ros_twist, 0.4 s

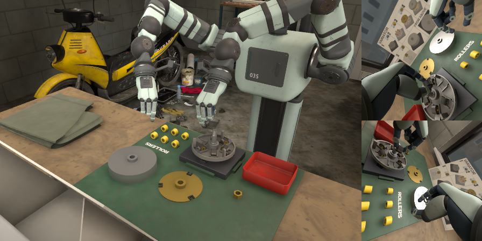R 553 -184 110, 1 -1 -100, 71 71 0, 10, tips 13 23 104, 13 55 105, 5 37 61, -9 34 55. L 507 -26 121, 0 6 -100, -100 -1 0, 3, tips 13 -27 104, 13 -49 105, 6 -37 56, -9 -34 50. Base. Camera 1122 312 519, -72 -49 -49, -57 82 1

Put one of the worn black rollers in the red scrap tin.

right_twist: {linear: {x: -0.065, y: -0.032, z: -0.072}, angular: {x: -0.01, y: 0.00, z: -1.40}}
right_gripper: {position: 0.015}
right_thumb: {thumb_x: 0.000, thumb_y: 0.000, thumb_z: 0.000}
right_index: {index_x: 0.001, index_y: 0.001, index_z: -0.003}
right_middle: {middle_x: 0.000, middle_y: 0.000, middle_z: 0.000}
right_ring: {ring_x: 0.000, ring_y: 0.000, ring_z: 0.000}
left_twist: {linear: {x: -0.004, y: 0.234, z: 0.032}, angular: {x: -0.09, y: 0.01, z: 0.00}}
left_gripper: {position: 0.000}
left_thumb: {thumb_x: 0.000, thumb_y: 0.000, thumb_z: 0.000}
left_index: {index_x: 0.000, index_y: 0.000, index_z: 0.000}
left_middle: {middle_x: 0.000, middle_y: -0.003, middle_z: -0.003}
left_ring: {ring_x: 0.000, ring_y: -0.003, ring_z: -0.002}
cmd_vel: {linear: {x: 0.000, y: 0.000}, angular: {z: 0.000}}
